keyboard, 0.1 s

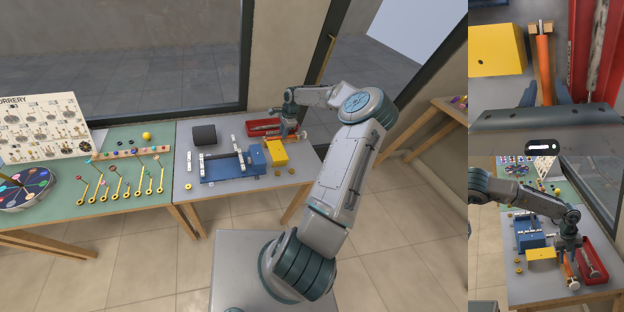R 255 639 654, 0 100 -1, -17 0 99, 34. Base. Camera 694, 0 79 62, 100 0 0

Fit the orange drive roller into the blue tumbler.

> d1 f5
